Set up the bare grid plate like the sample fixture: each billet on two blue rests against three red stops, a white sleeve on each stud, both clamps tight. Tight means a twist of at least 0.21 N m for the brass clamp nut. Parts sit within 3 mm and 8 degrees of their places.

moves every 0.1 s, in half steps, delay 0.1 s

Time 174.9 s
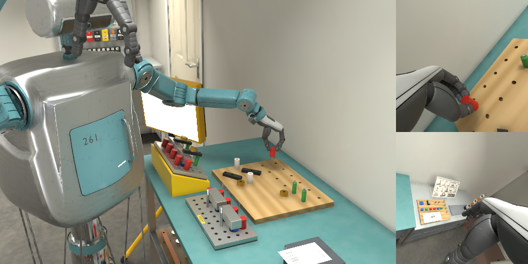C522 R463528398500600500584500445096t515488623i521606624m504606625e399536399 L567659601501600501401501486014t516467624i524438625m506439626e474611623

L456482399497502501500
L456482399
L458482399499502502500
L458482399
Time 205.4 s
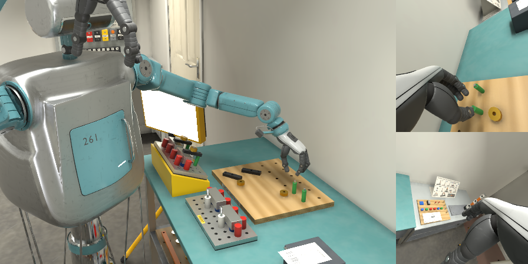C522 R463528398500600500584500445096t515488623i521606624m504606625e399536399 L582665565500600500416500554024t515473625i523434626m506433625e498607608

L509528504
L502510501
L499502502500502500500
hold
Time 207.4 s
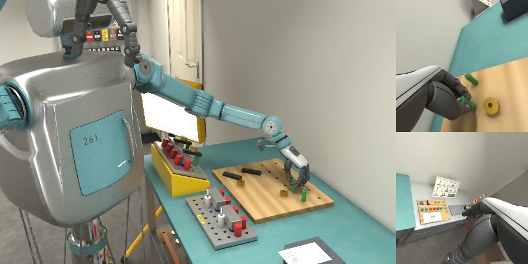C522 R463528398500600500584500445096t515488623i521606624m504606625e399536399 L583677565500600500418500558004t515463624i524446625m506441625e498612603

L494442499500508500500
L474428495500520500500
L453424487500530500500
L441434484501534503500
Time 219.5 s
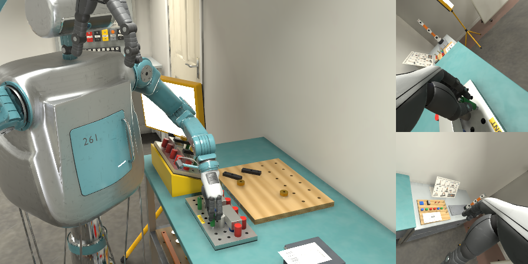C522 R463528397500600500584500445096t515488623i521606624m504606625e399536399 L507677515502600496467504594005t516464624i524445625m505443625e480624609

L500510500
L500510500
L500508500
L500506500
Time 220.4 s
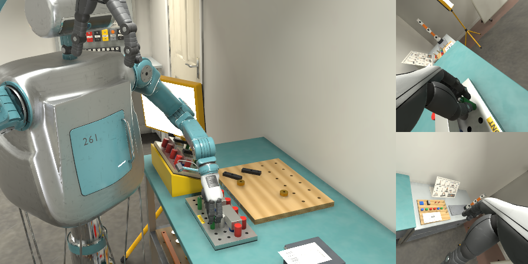C522 R463528398500600500584500445096t515488623i521606624m504606625e399536399 L507679514502600496467504594006t516465624i524444625m505443625e479624608

L502498501t500501500i500498500m500498500
Lt500501500i500498500m500498500
L500498500t500502500i500497500m500497500
L500496500t500509500i500489500m500491500
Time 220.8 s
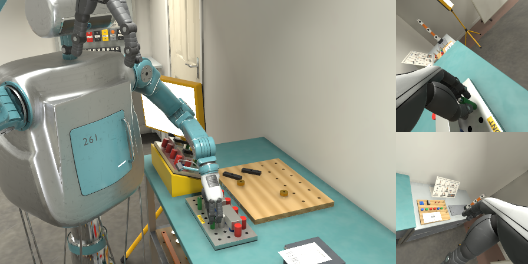C522 R463528398500600500584500445096t515488623i521606624m504606625e399536399 L507679515502600496467504594011t516467624i524442625m505440625e480624609

L500488500t500510500i500489500m500490500
L500466500t500507500m501492500
L501442503500496500500
L506432516500480500500e498486514
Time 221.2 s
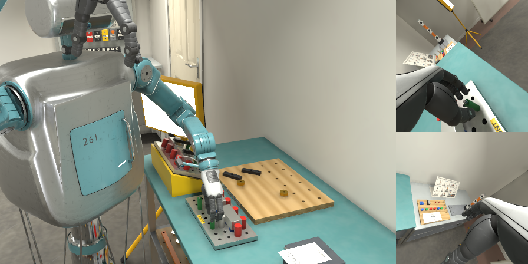C522 R463528398500600500584500445096t515488623i521606624m504606625e399536399 L507672515502600496466504594030t516476624i524431625m506431625e481622610

L515434535500462500500e483488523
L526454563502446501500e468484536
L540478586502436501500e456482544
L546496598502430501500
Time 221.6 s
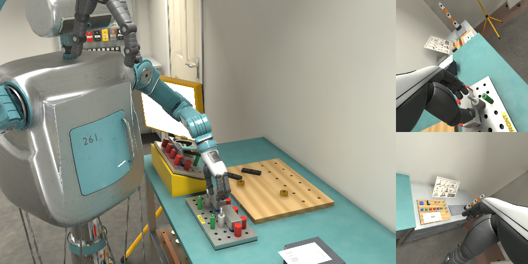C522 R463528398500600500584500445096t515488623i521606624m504606625e399536399 L513661528503600497434504575030t516476624i524431625m506430625e475618617

L545506600502430501500
L545510600502430501500
L545514600502428501500
L547514600502428501500
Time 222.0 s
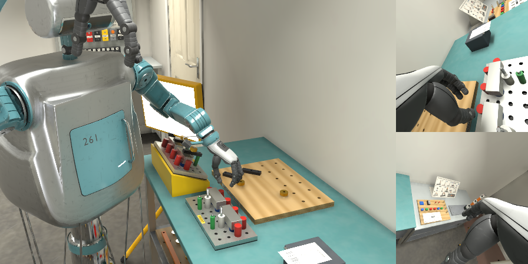C522 R462528398500600500584500445096t515488623i521606624m504606625e399536399 L522663549502600499405503531030t516476624i524431625m506430625e462619621

L547514600502428501500
L547514600502430501500
L547514600502430501500e486524478
L547514600502428501500e500524476
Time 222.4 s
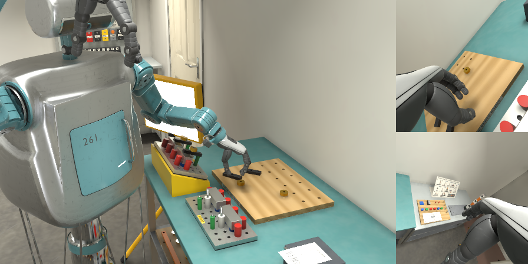C522 R463528398500600500584500445096t515488623i521606624m504606625e399536399 L532665571502600500402502479030t516476624i524431625m506430625e455625618

L545516600502428501500e511526472
L545516600502430501500e520524470
L547518599499430502500e532522468
L545528595499430502500e540520465
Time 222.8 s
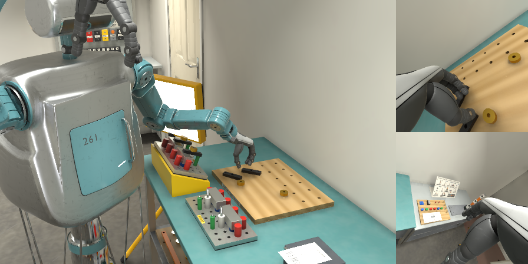C522 R463528398500600500584500445096t515488623i521606624m504606625e399536399 L542669593501600500427500432030t516476624i524431625m506430625e459629612

L539538588500432500500e543518463
L527548561502448501500
L515550529502466501500
L507534510500484500500
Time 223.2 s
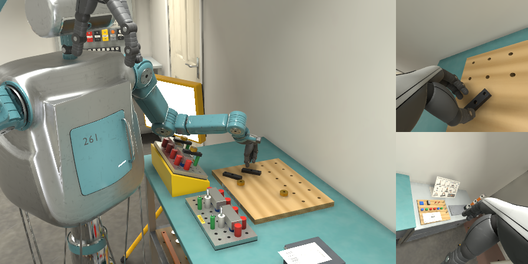C522 R463528398500600500584500445096t515488623i521606624m504606625e399536399 L548678607500600500459500409030t516476624i524431625m506430625e467633605

L502512501500494500500
hold
hold
L505506498500504500500
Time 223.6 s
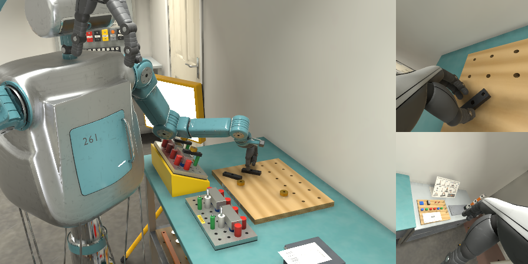C522 R463528398500600500584500445096t515488623i521606624m504606625e399536399 L548679607500600500461500408030t516476624i524431625m506430625e467633604

L512508499500508500500
L509506500
hold
hold
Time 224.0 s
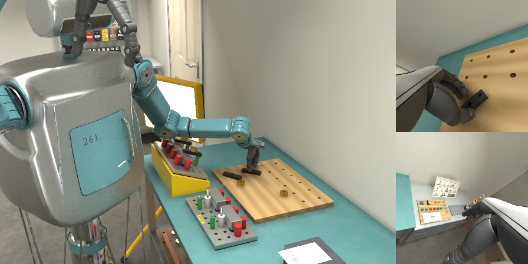C522 R463528398500600500584500445096t515488623i521606624m504606625e399536399 L550680607500600500458500409030t516476624i524431625m506430625e468633604

hold
L500510500t500495500i500505500m500505500
L501520498
L501520498t500495500i500506500m500505500
L500512500t499496500i500506500m500505500
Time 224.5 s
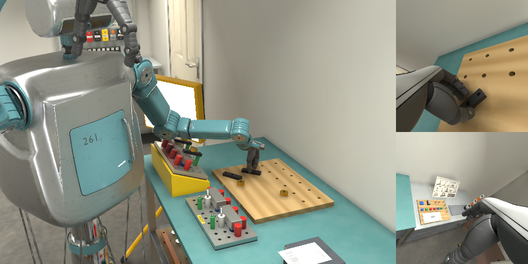C522 R463528398500600500584500445096t515488623i521606624m504606625e399536399 L550683606500600500458500409022t516472624i524435626m506434625e468634603

L500506500t499496500i500506500m500505500
Li500501500m500505500
Lt500496499i499503499m500502499
Lt502486496i498508497m500506497
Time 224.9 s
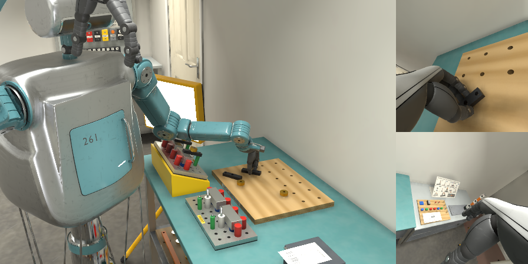C522 R463528398500600500584500445096t515488623i521606624m504606625e399536399 L550684606500600500458500409014t515469624i524439626m506439625e468634603

Lt503477492i498513496m499510495
Lt503475490i498513495m499512494
Lt503475490i498514495
Lm499512495
L500494500
L498484499500502500500
L496468494501516498500
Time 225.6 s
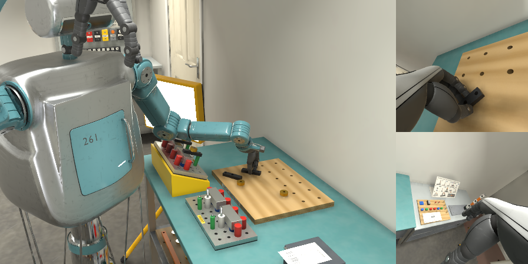C522 R463528398500600500584500445096t515488623i521606624m504606625e399536399 L550683606500600500458500409014t515468624i524439625m506439625e468634603

L490456484501532498500
L474452466500550500500e462476549
L462456449500564500500e450468556
L455464440500570500500
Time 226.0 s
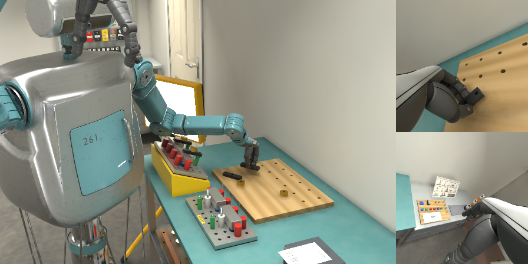C522 R463528398500600500584500445096t515488623i521606624m504606625e399536399 L546674601501600500434501425014t515468624i524439625m506439625e459629612

L451470434499572502500
L449476433499572502500
L449480433500570500500
L449482433500570500500e476450542
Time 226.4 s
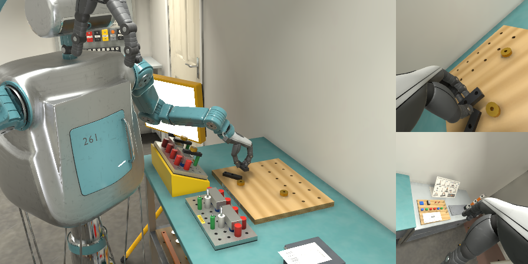C522 R463528398500600500584500445096t515488623i521606624m504606625e399536399 L535669587500600500405500470014t515468624i524439625m506439625e450621622

L450480431499572502500e491442544
L450480431499572502500e500442539
L450482431497572501500e510442535
L449482433497570501500
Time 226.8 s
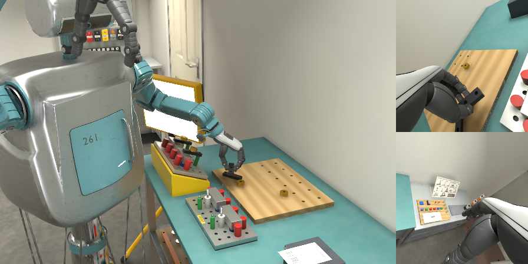C522 R463528398500600500584500445096t515488623i521606624m504606625e399536399 L524664572500600501403500523014t515468624i524439625m506439625e449609630

L449482433500570500500e525460518
L450482431500572500500e529476509
L452484432499572502500e541478506
L452494432499570502500e566466504
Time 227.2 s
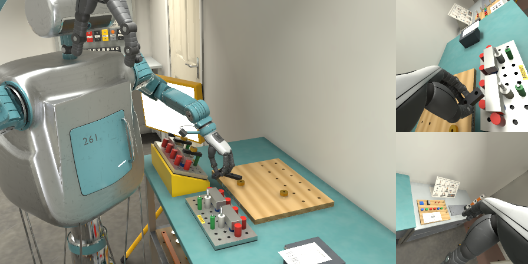C522 R463528398500600500584500445096t515488623i521606624m504606625e399536399 L513661557500600501428500569014t515468624i524439625m506439625e456602633

L455504435498566499500
L470522455498552499500
L486532478499534502500
L496524494499516502500
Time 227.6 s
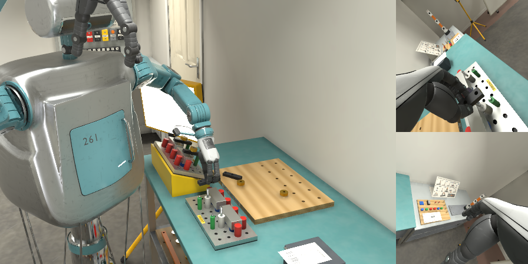C522 R463528397500600500584500445096t515488623i521606624m504606625e399536399 L505663546501600501464500593014t515468624i524439625m506439625e471595632

hold
L500500500
hold
hold
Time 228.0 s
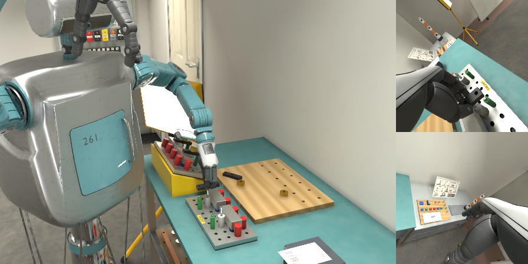C522 R463528398500600500584500445096t515488623i521606624m504606625e399536399 L504665545500600500468500595014t515468624i524439625m506439625e472595632

L501502498t502476491
L499504497498500499500
L500506500
L500508500
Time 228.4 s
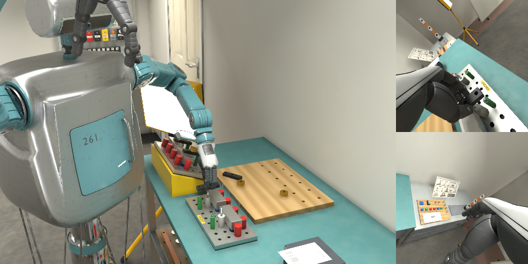C522 R463528398500600500584500445096t515488623i521606624m504606625e399536399 L504666545500600499468501595014t515468624i524439625m506439625e472595631

L500510500
L500510500
L500510500
L500510500
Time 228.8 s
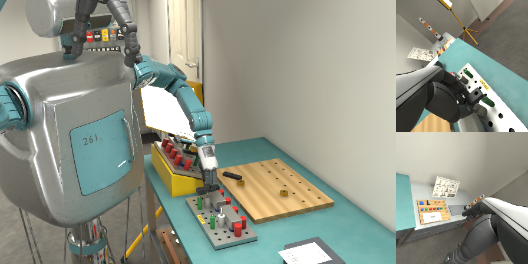C522 R463528398500600500584500445096t515488623i521606624m504606625e399536399 L504669545500600499468501595014t515468624i524439625m506439625e472596631

L500510500
L500510500
L500510500
L500510500
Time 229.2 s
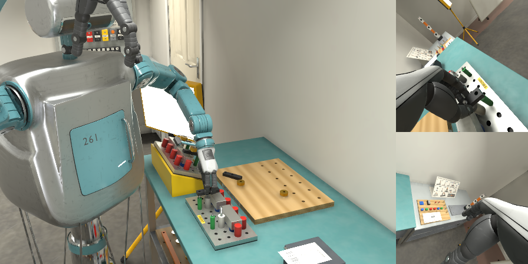C522 R463528398500600500584500445096t515488623i521606624m504606625e399536399 L504671545500600499468501595014t515468624i524439625m506439625e472598631

L500510500
L500510500
L500510500
L500510500
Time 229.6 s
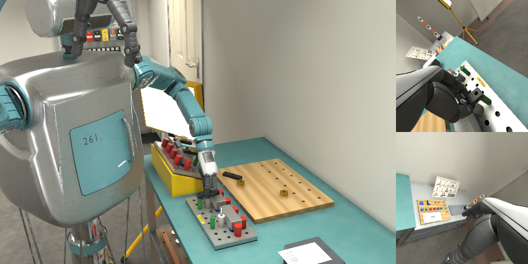C522 R463528398500600500584500445096t515488623i521606624m504606625e399536399 L504673545500600499468501595014t515468624i524439625m506439625e472599630

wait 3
Lt502481494i498511497m500509496
Lt500494498i499504499m500503499
L500502500t500501500i500499500m500499500
L500500500t500501500i500498500
Lt500501500i500498500m500498500
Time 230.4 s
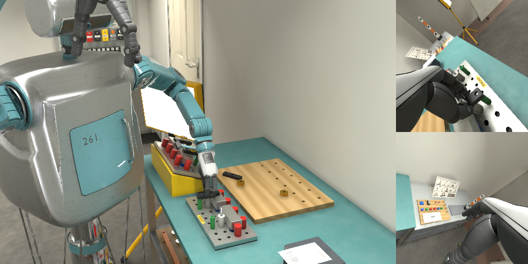C522 R463528397500600500584500445096t515488623i521606624m504606625e399536399 L504674545501600499468501595017t515470624i524438626m506438625e472599630

Lt500501500i500498500m500497500
L500496500t500505500i500494500m500494500
L500490500t500508500i500492500m500492500
L499470502500502500500t500506500m500494500
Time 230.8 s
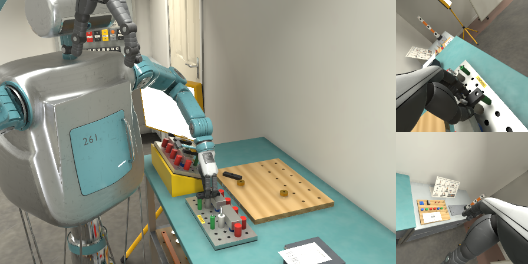C522 R463528398500600500584500445096t515488623i521606624m504606625e399536399 L504673545500600499468501595027t515475624i524432626m506432625e472599630

L503454508500508500500
L513458530502518501500e507446514
L526468554502528501500e481466518
L536484571500534500500e464502512
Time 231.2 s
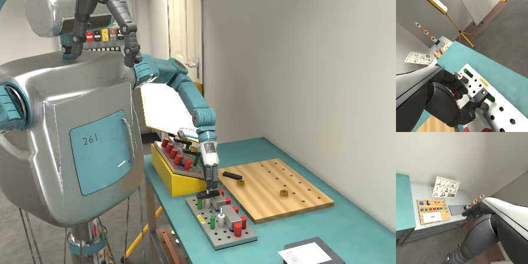C522 R463528397500600500584500445096t515488623i521606624m504606625e399536399 L507664551500600500480500598034t514478624i524429626m506429625e472590633

L539500579500536500500t501500500e458532505
L538508581500536500500e468550494
L536512580500538500500e490542489
L536516580502538501500e514520489
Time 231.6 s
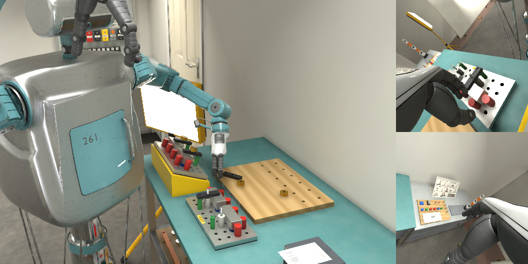C522 R462528398500600500584500445096t515488623i521606624m504606625e399536399 L515665569500600499507501600034t515478624i524429626m506429625e465598633

L538518581502536501500e533500491
L540522582502536501500
L538524581503538499500
L535530578503538499500
